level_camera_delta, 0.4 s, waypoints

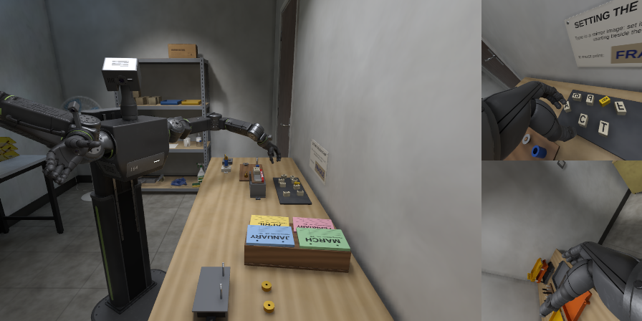R -350 158 538, 77 -2 -64, -59 38 -72, 81, tips 13 -10 103, 18 89 104, 3 90 105, -11 90 102, -24 88 86. L 190 425 1381, 23 95 -20, -65 -1 -76, 42, tips 13 -12 105, 20 -67 106, 5 -67 105, -8 -34 56, -18 -33 50. Base. Camera 566, 0 29 96, 100 0 0

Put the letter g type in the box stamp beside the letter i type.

R500500500 L560531530500442500501t500500500i500499500m500499500l500500500 B500500500
